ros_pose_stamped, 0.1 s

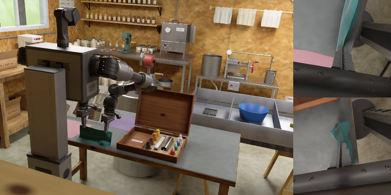R 272 -156 98, -12 10 -99, -99 3 12, 2. L 278 13 98, -12 -10 -99, -99 3 12, 2. Base. Camera -1246 -895 924, 90 28 -32, 31 -95 6
right_pose: {position: {x: 0.2716, y: -0.1559, z: 0.0983}, orientation: {x: 0.690, y: -0.719, z: -0.079, w: 0.008}}
right_gripper: {position: 0.0022}
left_pose: {position: {x: 0.2778, y: 0.0125, z: 0.0982}, orientation: {x: 0.696, y: -0.713, z: -0.007, w: 0.079}}
left_gripper: {position: 0.0022}
base: {forward: 0.0000, left: 0.0000, turn_left: 0.000}

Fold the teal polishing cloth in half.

right_pose: {position: {x: 0.2845, y: -0.1556, z: 0.0881}, orientation: {x: 0.688, y: -0.719, z: -0.095, w: 0.023}}
right_gripper: {position: 0.0005}
left_pose: {position: {x: 0.2898, y: 0.0129, z: 0.0879}, orientation: {x: 0.696, y: -0.712, z: -0.023, w: 0.094}}
left_gripper: {position: 0.0012}
base: {forward: 0.0001, left: 0.0000, turn_left: 0.000}
